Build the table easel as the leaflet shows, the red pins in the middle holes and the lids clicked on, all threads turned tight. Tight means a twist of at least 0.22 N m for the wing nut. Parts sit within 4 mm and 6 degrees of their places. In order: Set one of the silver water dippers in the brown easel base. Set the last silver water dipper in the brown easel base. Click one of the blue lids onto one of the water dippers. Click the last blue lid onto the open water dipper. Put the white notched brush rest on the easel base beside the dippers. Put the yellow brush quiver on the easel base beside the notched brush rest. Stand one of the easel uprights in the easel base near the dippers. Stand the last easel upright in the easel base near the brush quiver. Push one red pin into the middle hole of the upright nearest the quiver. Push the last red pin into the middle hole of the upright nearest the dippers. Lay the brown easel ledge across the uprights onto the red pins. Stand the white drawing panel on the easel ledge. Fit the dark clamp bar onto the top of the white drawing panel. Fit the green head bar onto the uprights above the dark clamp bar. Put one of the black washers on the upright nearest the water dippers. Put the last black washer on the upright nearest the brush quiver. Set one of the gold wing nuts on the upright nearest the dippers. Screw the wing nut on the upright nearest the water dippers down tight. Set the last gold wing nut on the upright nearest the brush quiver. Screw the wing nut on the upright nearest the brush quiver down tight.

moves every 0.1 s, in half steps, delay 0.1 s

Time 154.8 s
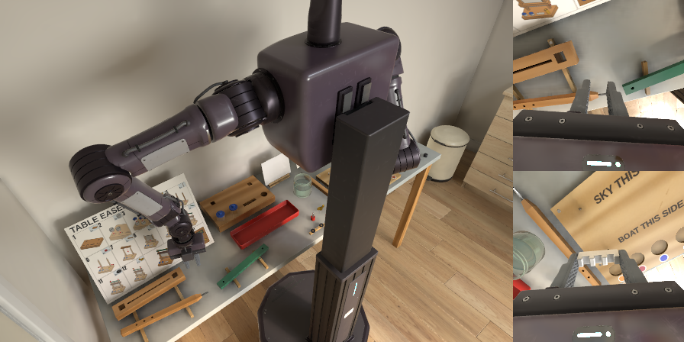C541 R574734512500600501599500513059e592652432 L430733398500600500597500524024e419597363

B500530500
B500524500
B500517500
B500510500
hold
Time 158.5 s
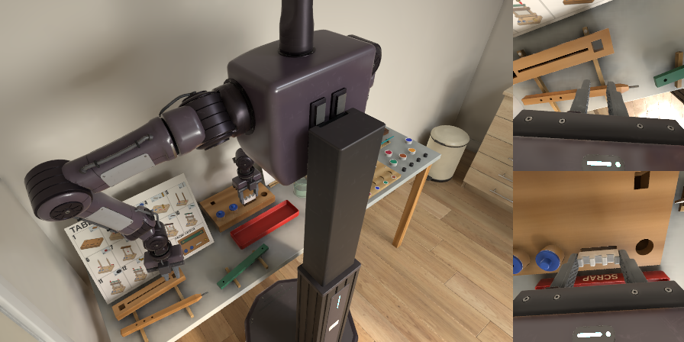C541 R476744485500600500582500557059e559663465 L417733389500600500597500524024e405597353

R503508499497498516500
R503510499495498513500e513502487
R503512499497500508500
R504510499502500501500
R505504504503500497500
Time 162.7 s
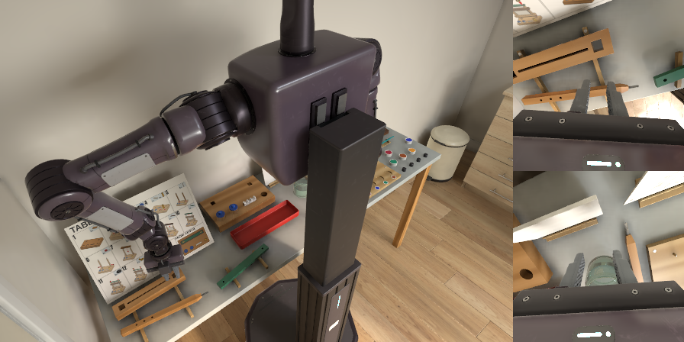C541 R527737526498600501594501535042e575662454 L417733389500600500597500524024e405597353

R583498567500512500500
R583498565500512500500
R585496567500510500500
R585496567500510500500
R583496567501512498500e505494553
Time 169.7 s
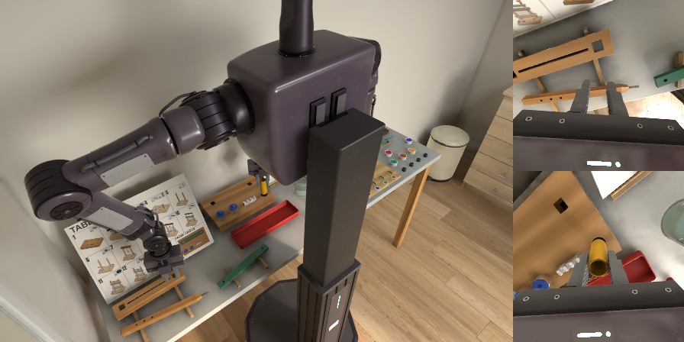C541 R491736496500600500600500509027e570662459 L417733389500600500597500524024e405597353

hold
hold
hold
R504500501
hold
R504498501
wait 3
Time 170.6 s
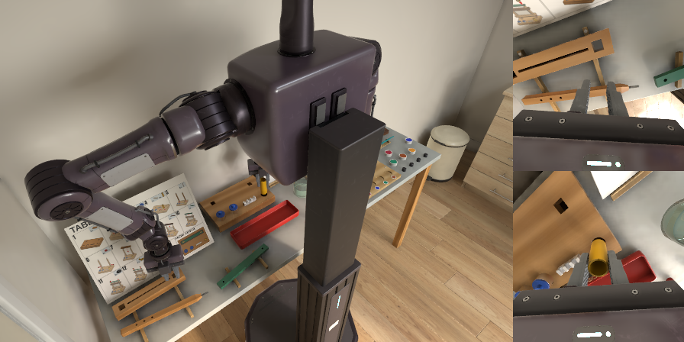C541 R491736496500600500600500509027e570662459 L417733389500600500597500524024e405597353

R503506499
R503514499498500499500
R504514499
R502512501
R502512501
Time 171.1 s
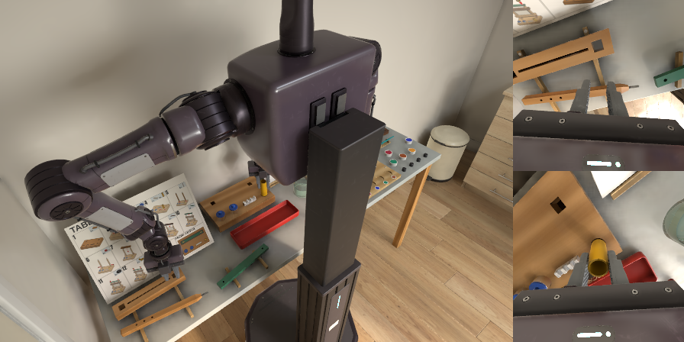C541 R491739496500600499600500509027e570662460 L417733389500600500597500524024e405597353

R503510499
hold
hold
hold
R502506501
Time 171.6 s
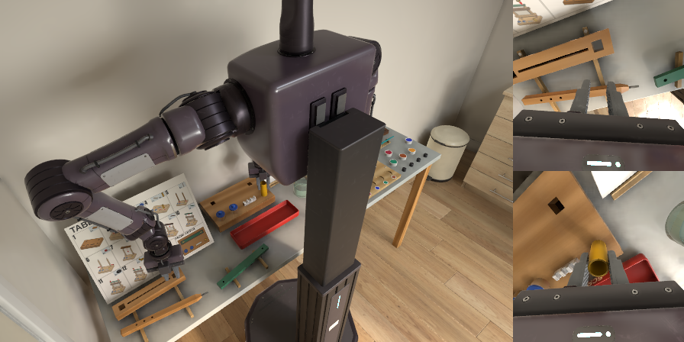C541 R491740496500600499600500509027e570662461 L417733389500600500597500524024e405597353

R502514501
R502516501
R503514499
R503508499
R503506499499500502500
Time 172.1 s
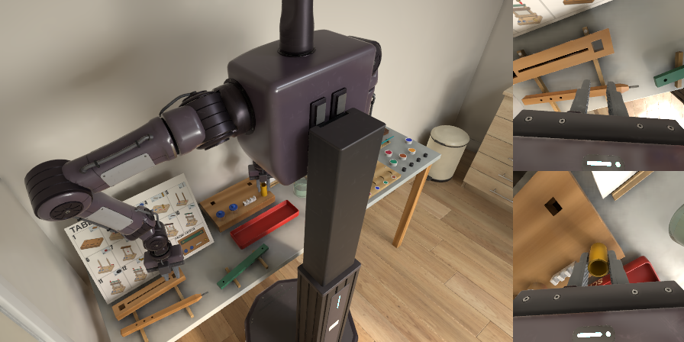C541 R491743496500600500600500509027e569662463 L417733389500600500597500524024e405597353

hold
hold
R502502501
R502500501500500500511
hold
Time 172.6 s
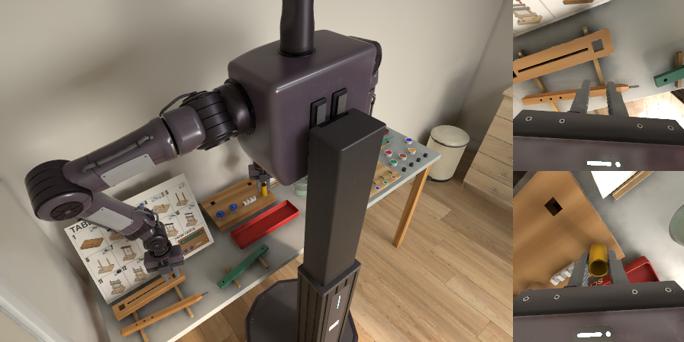C541 R491743496500600499600500509027e569662463 L417733389500600500597500524024e405597354

hold
hold
hold
hold
R503496499
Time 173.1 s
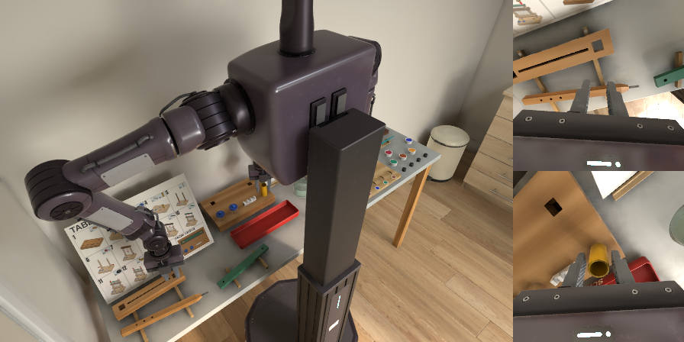C541 R491743496500600500600500509038e569662463 L417733389500600500597500524024e405597353

R503478499
R502460501
R502452501
R504456499
R504474501
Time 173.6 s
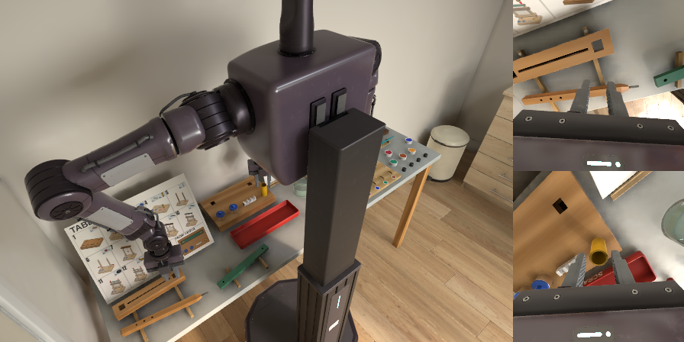C541 R491734496500600500600500509038e570662458 L417733389500600500597500524024e405597353

R503492499
hold
hold
R531482472498498499496
R559466444496496499500
R570460433496496499500
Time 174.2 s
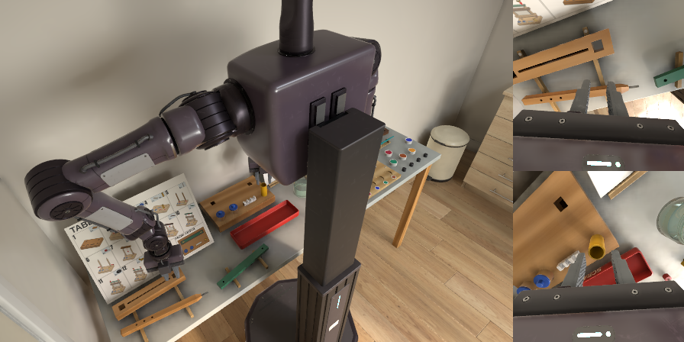C541 R493731494500600499600500510038e571662455 L417733389500600500597500524024e405597353

R573462436495494496500
R580470445492492493500
R584482459488490492500
R587504488484484490500
R588526515481480489500
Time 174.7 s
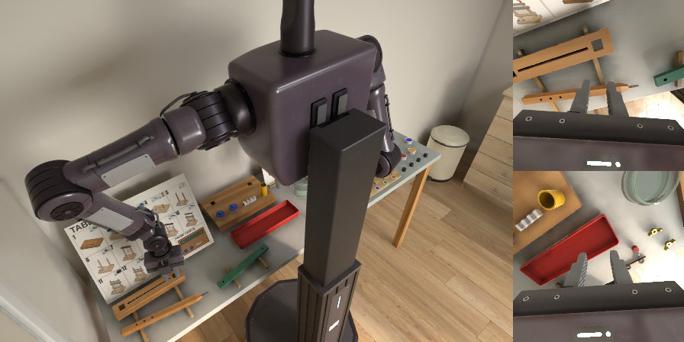C541 R514723478504600492599497516034e583656435 L417733389500600500597500524024e405597353

R585540529477478488500e442504472
R581544536476478490500
R579544540476478490500
R579542542476478490500
R581542543475480492500
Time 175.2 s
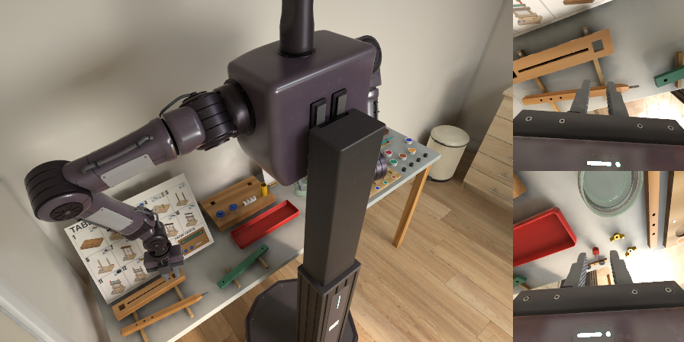C541 R539734487519594472592493539034e567658432 L417733389500600500597500524024e405597353

R581544543475480492500
R579542540475480493500
R574538538477482494500
R553528529484486497500
R532516517491492497500
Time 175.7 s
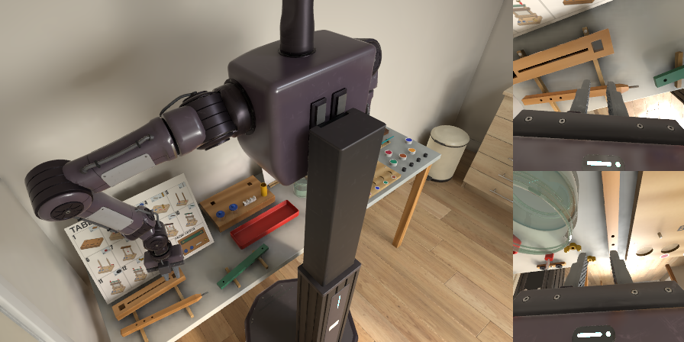C541 R560746497531583455583499556034e568663451 L417733389500600500597500524024e405597353

R515506505496496499500
hold
hold
hold
R510518489
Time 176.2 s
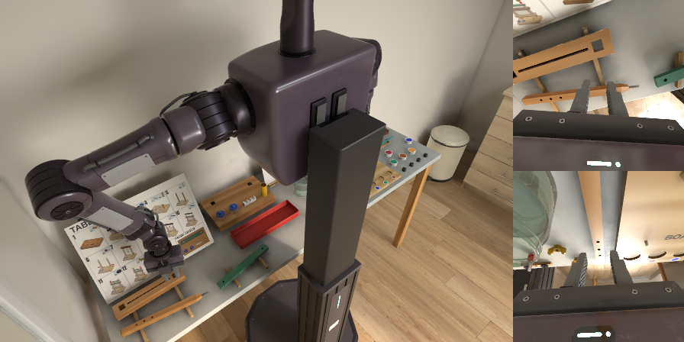C541 R562747499533582453581500559034e568663453 L417733389500600500597500524024e405597353

R518534479
R520536477
R517532481
R512526483
R510520489
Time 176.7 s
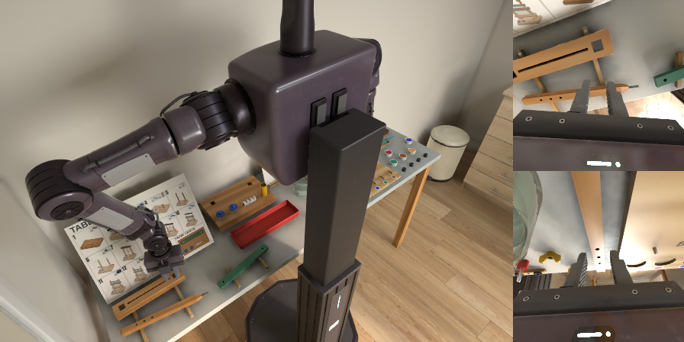C541 R566754494533582453581500559034e574662454 L417733389500600500597500524024e405597353

hold
R503502499
hold
hold
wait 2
R503500499500500500466
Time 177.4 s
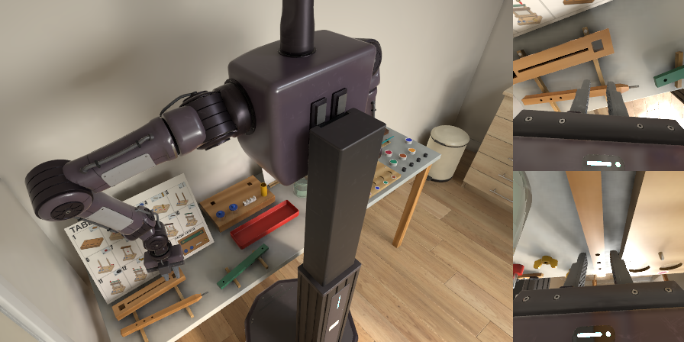C541 R567757493533582453581500558034e575662455 L417733389500600500597500524024e405597353

hold
hold
R502500501
hold
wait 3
R502476501
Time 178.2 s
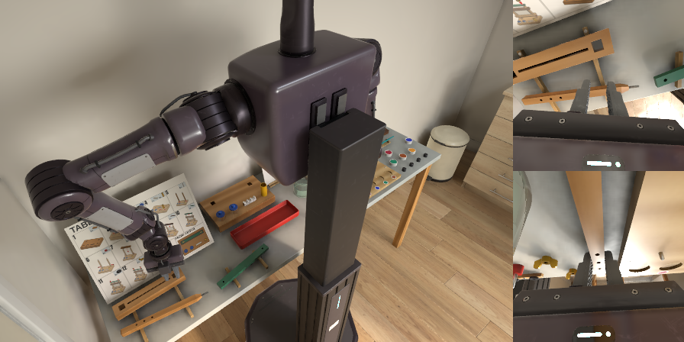C541 R567757493533582453581500558017e575662455 L417733389500600500597500524024e405597353

R502452501
R508442503
R513440506
R509438510501496503500
R501442511504492506500
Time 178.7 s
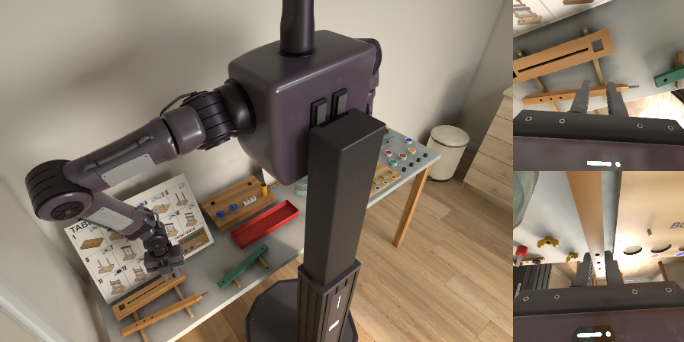C541 R568745494533582454581500558017e570662447 L417733389500600500597500524024e405597353

R478456507511486512500e481492462
R454470503515480518500
R444478502518478521500
R442480501517478523500
R442480501517478523500
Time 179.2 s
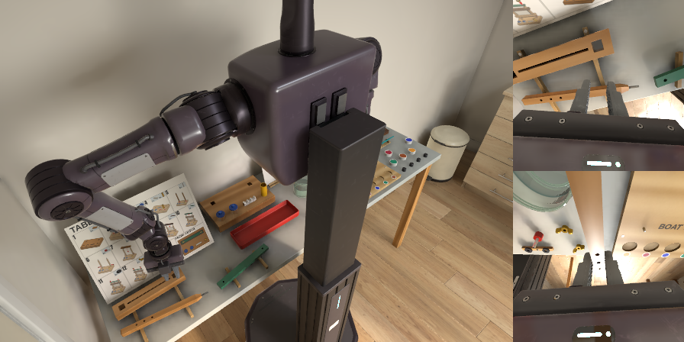C541 R558733496526592471570503572017e566660435 L417733389500600500597500524024e405597354

R441482501517478523500
R442482503517478523500
R442480503517478523500
R441480501517478523500
R441478501519478524500
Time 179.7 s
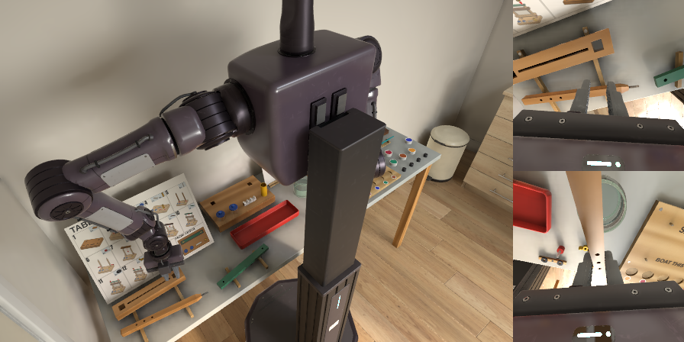C541 R540728496510599491552502585017e577657434 L417733389500600500597500524024e405597354

R440478503519478524500
R441480501517478523500e601474564
R441478501517478523500e588468570
R439476500517478523500
R439476500519476524500e568458604
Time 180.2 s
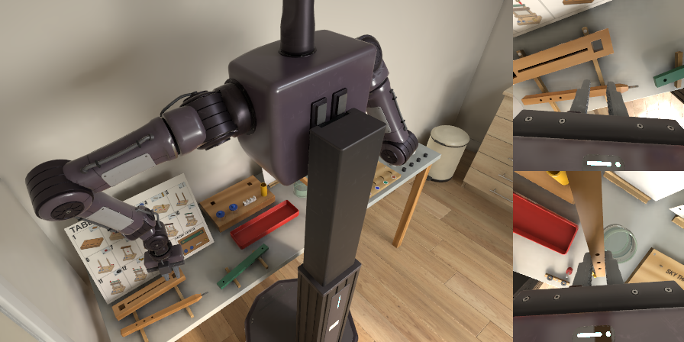C541 R525722497492599508534496594017e599652447 L417733389500600500597500524024e405597353

R438476502519476525500e554456607
R440474503519478525500e533458602
R440474503519478524500e515464598
R440474503520478522500e501470589
R440474503519478524500e491476575
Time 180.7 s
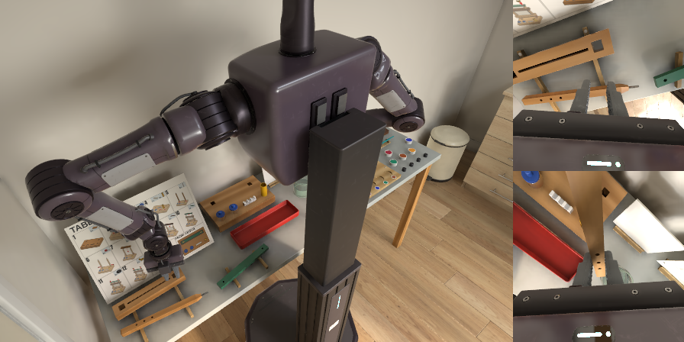C541 R505715496466592521513483598017e610640479 L417733389500600500597500524024e405597353

R440472503519478524500e485484562
R441472501519478524500e478490552
R439472498517478523500e475496542
R439472498517478523500e468494550
R438472496519478524500e454484573
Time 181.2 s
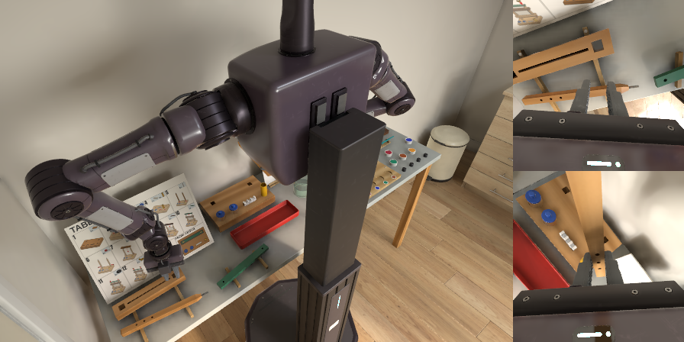C541 R488708496442577526498467594017e604637494 L417733389500600500597500524024e405597353

R440472496519478524500e442474584
R442474495518476521500e435472579
R443474493516476520500e431472571
R441474492516476520500e429476558
R437478491514474522500e433482542
